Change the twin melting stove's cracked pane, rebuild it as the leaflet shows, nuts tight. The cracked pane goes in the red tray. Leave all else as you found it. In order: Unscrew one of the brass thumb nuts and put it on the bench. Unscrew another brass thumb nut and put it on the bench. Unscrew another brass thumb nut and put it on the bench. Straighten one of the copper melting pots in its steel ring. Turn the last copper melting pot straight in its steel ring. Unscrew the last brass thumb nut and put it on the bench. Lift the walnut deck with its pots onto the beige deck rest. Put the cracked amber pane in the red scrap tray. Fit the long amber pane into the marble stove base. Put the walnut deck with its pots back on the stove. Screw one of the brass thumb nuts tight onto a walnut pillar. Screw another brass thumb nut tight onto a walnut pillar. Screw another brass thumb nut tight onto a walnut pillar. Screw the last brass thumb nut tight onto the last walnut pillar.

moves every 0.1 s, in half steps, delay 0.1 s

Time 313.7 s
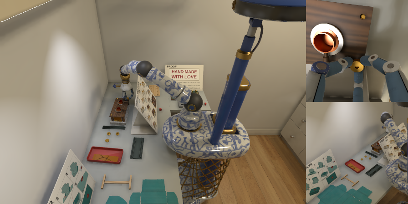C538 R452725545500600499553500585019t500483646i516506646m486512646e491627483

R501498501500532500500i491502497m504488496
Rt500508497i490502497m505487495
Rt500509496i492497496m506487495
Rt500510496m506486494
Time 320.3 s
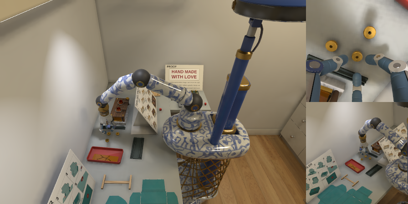C538 R426737469500600500400500509037t500473646i523513646m477513646e488624454

R500528500
R500522500
R500518500
R500514500
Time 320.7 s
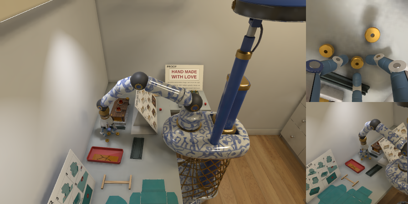C538 R426744469500600500400500509037t500473646i523513646m477513646e486628454

R500508500
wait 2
R501500501
R501498501t500502500i498499500m502499500
R500496500t500508500i493496500m506496500
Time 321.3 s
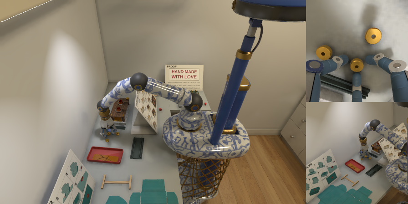C538 R426746469500600500400500509037t500473646i523513646m478513646e485629454

Rt500511500i490494500m510494500
Rt500507500i495497500m505497500
Rt500504499i495497498m505497498
Rt500505497i493496496m507496496
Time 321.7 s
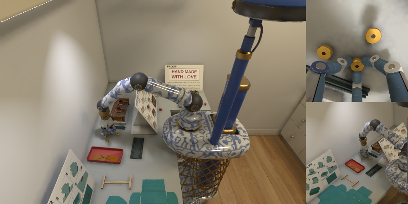C538 R426745469500600500400500509022t500481647i517509647m484509647e485629454

hold
Rt500507497i491495496m508496497
hold
hold
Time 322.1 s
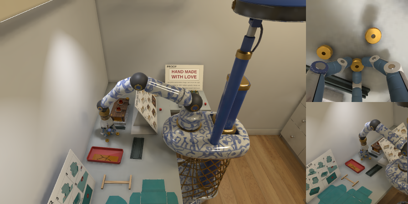C538 R426745469500600500400500509020t500482646i516509646m485509646e485629454

R500482500500496500500
R500462500500486500500
R503448500499458501500
R500438500499428501500
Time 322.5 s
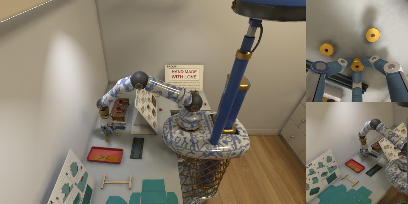C538 R426741469500600500400500504020t500482646i516509646m485509646e487626454

R499430501500412500500i491494496m509494496
R500428500500406500500t500508497i490494495m510494495
R501432504500406500500i489493495m510493495e524466521
R502438514500404500500m510494495
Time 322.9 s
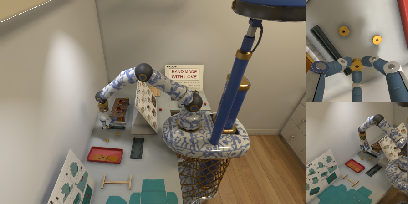C538 R426727469499600500417499444020t500482646i516509646m485509646e492617460

R501454528500404500500
R502470544500404500500
R504484558500404497500
R504494568500406500500
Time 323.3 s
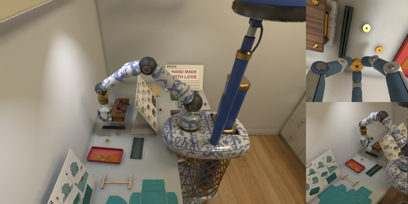C538 R426716475499600500476500403019t500482646i516508646m485509646e497612468

R507500571500408500500
R507500568500410500500
R505500560500422500500
R503500548500438500500
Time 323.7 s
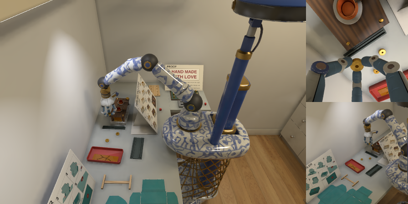C538 R428716490500600500545500411019t500482646i516508646m485509646e498614480

R502500533499458501500
R503500519499476501500
R502500509501488501500
hold
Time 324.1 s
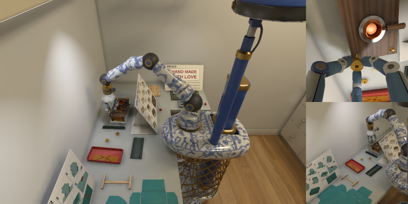C538 R428716498500600499573499431019t500482646i516508646m485509646e500616487

hold
hold
hold
R499512496
R499524493
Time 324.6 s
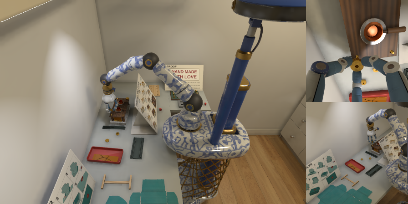C538 R428716498500600500574500433019t500482646i516508646m485509646e500616487

R500526494
R500522497
R499516499
R499512499
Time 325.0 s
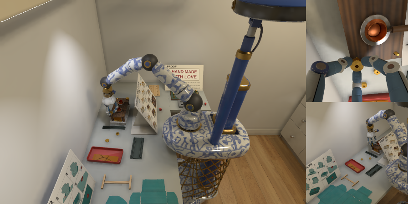C538 R428721497500600500574500433019t500482646i516508646m485509646e498618487

R500508500
R499506501
R499506499
R499506496
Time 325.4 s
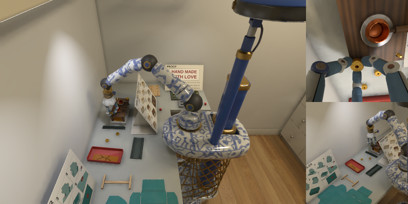C538 R428723497500600500574500433019t500482646i516509646m485509646e498619487

R500502497
R500500497i488494494m508493495
R501500499
R500502500
hold
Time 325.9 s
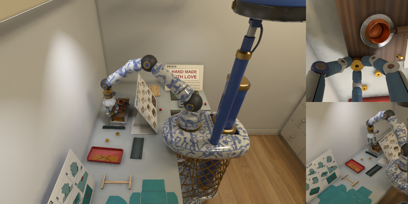C538 R428724497500600500574500433019t500482646i516508646m486508646e498619487

R499502499
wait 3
R499502501499502499500
R499502501499522499500
R499502501500548500500
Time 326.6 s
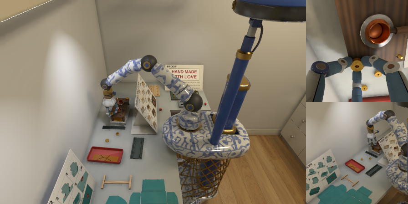C538 R428724497500600500572500431019t500482646i516508646m485508646e497619487

R500502500500576500500
R500502500500598500500
R500502500501608499500e488498465
R500502500501610499500
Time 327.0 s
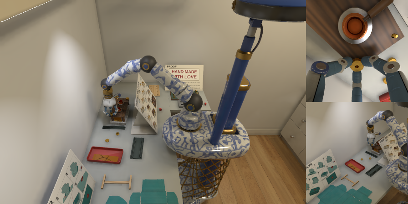C538 R428724497500600500519500402019t500482646i516508646m485508646e496619483

R500502500500610500500
R500502500500612500500
R500502500499610499500
R500502500499610499500
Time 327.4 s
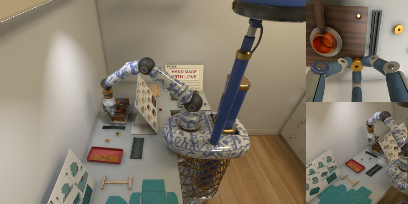C538 R428724497500600500440500420019t500482646i516508646m485508646e494618476

R500502500501610499500
R500502500501610499500
R500502500500610500500
R500502500500610500500e488508465
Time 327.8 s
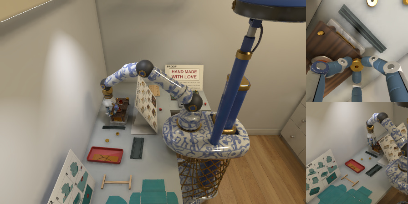C538 R428724497500600500400500491019t500482646i516508646m485508646e492619471

R500502500500610500500
R500502500501610499500
R500502500501610499500
R500502500500610500500
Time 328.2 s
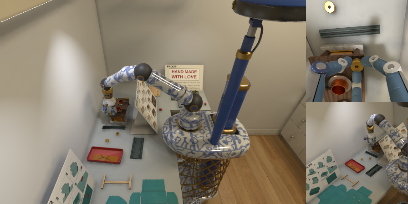C538 R428724497500600500426500567019t500482646i515508646m485508646e490621464

R500502500500610500500
R500502500500610500500
R500502500501610499500
R500502500501610499500
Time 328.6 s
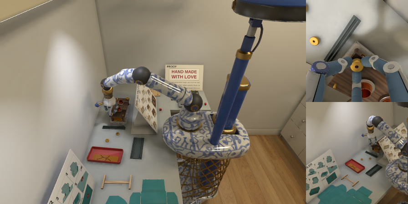C538 R428724497500600499500501600019t500482646i515508646m485508646e488623458

R500502500500610500500
R500502500501612501500
R499502501501610499500e489524470
R499502501501606499500
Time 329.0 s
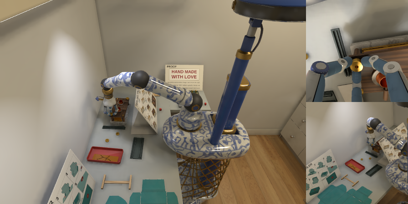C538 R428724497500600500574501567019t500482646i515508646m485508646e487626453

R499502501501588499500
R499502501500562500500
R499502501500534500500
hold
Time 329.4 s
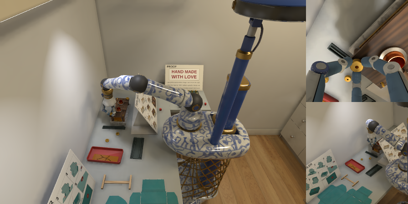C538 R428724497500600499599500516019t500482646i515509646m484508646e485630449

hold
Rt501506497i492495496m508495496
Rt500502499i497498499m503498499
Rt500499500i501500500m499500500
Rt500499500i501501500m499500500
Rt500498500i502501500m499501500
Rt500497500i502501500m498501500
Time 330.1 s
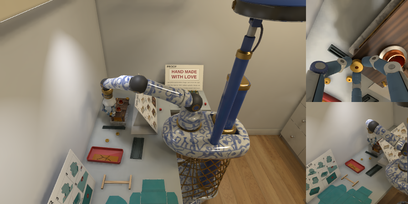C538 R428724497500600500599500514023t500481646i516510646m482509647e485630449

Rt500496500i504502500m497502500
Rm497502499
Rm498501500
Rt500499500m499501500
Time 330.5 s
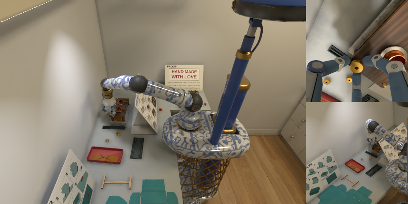C538 R428724497500600500599500514030t500477646i519511646m480511646e485630449

R501498499500496500500t500499500i501501500
R501496499500478500500
R500496500500452500500
R499496501500424500500i501500500
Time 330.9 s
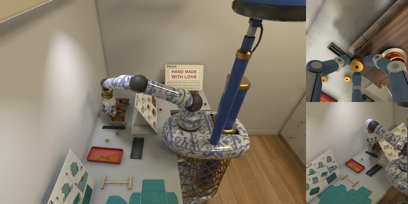C538 R428724497500600500597500526032t500476646i520512646m479512646e485629449

R500498500500402500500
R500500500499394501500
R500500500499392501500
R500498500500392500500e506488519
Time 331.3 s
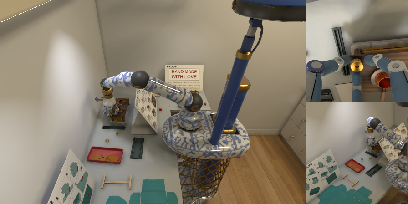C538 R428724497500600500554500584032t500476646i521512646m479512646e487626453

R500498500500392500500
R500500500499392501500
R501500501499392501500
R500500500500392500500
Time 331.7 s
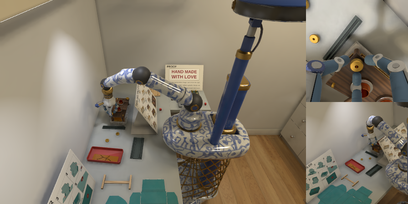C538 R428724497500600500474500597032t500476646i521512646m479512646e489623458

R500498500500392500500
R500498500499392499500
R500500500499392499500
R500500500499392501500
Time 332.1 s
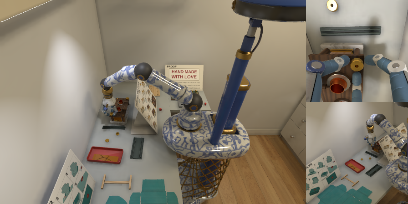C538 R428723497500600500411500546032t500476646i521512646m479512646e490620465

R501500499499392501500e509494522
R500498500500392500500
R500498500500392500500
R500500500499392501500
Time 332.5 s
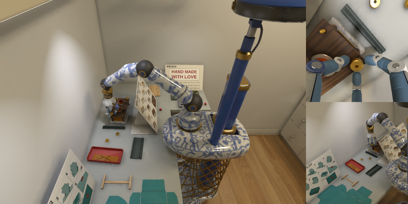C538 R428723497500600500406500465032t500476646i521512646m479512646e492619470

R500500500499392501500
R500500500500392500500
R500498500500392500500
R500500500500392500500
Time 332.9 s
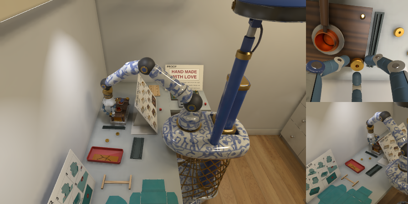C538 R428724497500600500463500407032t500476646i521512646m479512646e494618477

R500500500500392500500
R501500499500392500500
R501498499499396501500
R500500500499416501500
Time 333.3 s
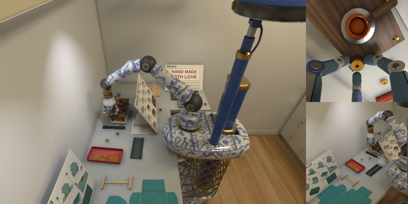C538 R428724497500600500544500410032t500476646i521512646m479512646e496619483

R499502501500440500500t500502500i498499500m502499500
R500502500500468500500t500508500i493496500m507496500
Rt500502500i499499500m501500500
Rt500504499i494497498m506497498
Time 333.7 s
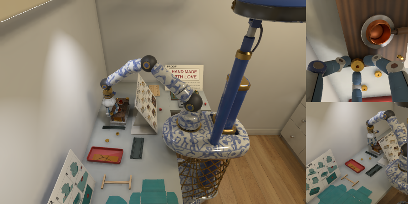C538 R428724497500600500574500433025t500480646i518510647m482510647e497620487

R500500500500500500500t500499500i499500500m503499500
Ri501500500
Rt500501500i498499500m501499500
Rt500505498i494496497m505497497
R500500500500504500500t500504498i494497497
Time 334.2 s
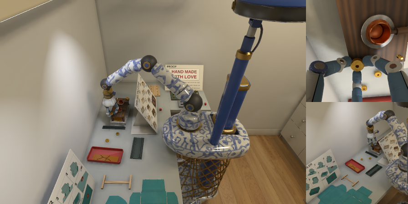C538 R428724497500600500574500433023t500480646i518510646m484509647e497620487

R500500500500524500500t500502499i496498498m503498498e497496487
R500500500500548500500t500503499i495498498m504498498
R500500500500576500500i494497498m505497498
R500498500500598500500t500505498i493497497m506496497
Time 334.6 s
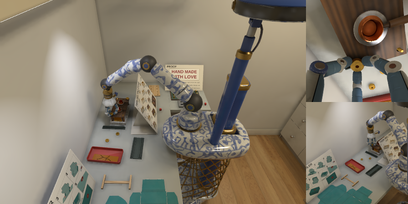C538 R428724497500600500554500416021t500481646i517509646m485510646e497619485

R500498500501606499500t500505498i492497497m506495497
R500500500501608499500t500506497i491497496m507494496
R500500500500608500500i490497496m508494496
R500498500500608500500
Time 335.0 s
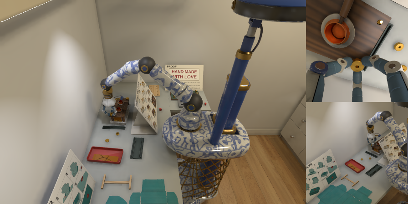C538 R428724497500600500476500403020t500482646i517508646m485509646e495618479

R500498500501608499500m507494496
R500500500501608499500
R500500500500608500500
R500498500500608500500
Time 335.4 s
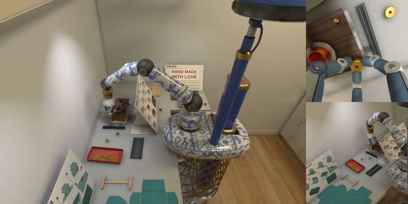C538 R428724497500600500412500452020t500482645i516508646m485509646e493619473

R500498500500608500500
R500500500500608500500e489508467
R500500500500610500500
R500498500501610499500
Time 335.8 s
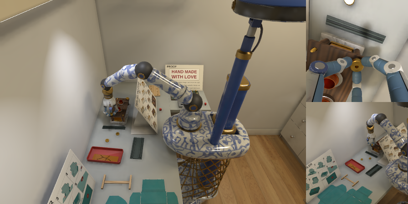C538 R428724497500600500405500533020t500481645i516508645m485508646e491620467

R500498500501608499500t500507497i491498496
R500500500500608500500
R500500500500608500500
R500498500501608499500
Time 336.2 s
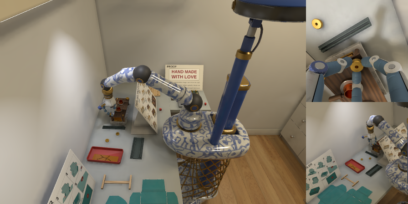C538 R428724497500600500461500592020t500482645i515509645m484508646e489622461

R500498500501608499500
R500500500500608500500
R500498500500608500500
R501498501501608499500e492518470
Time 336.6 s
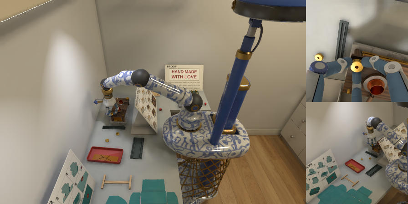C538 R428724497500600499541501591020t500482645i515509645m484509646e487625456

R500500500501608499500
R500498500503606500500
R501498501501586501500m509493495
R500498500500560500500
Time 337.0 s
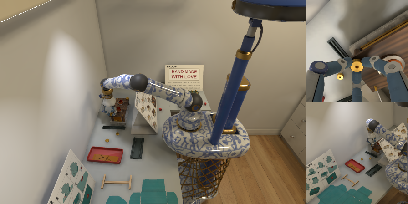C538 R428724497500600500594500534020t500482645i515509645m484509646e486629450

R500498500500532500500
hold
hold
Rt500504498i494497497m507495496
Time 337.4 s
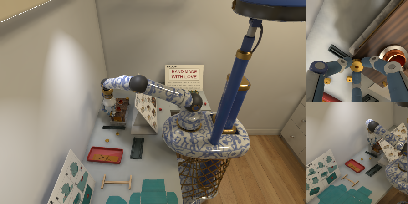C538 R428724497500600500599500514020t500482645i515509645m484508646e485630448

Rt500501499i498499499m502498499
Rt500499500i501500500m499500500
Rt500499500i501501500m499501500
Rt500498500i501501500m499501500
Rt500498500i502501500m498501500
Rt500498500i502501500
Ri502501500m498501500
R500500500500496500500t500498500i502501500m498501500
R500500500500478500500t500498501i502501501m498501500
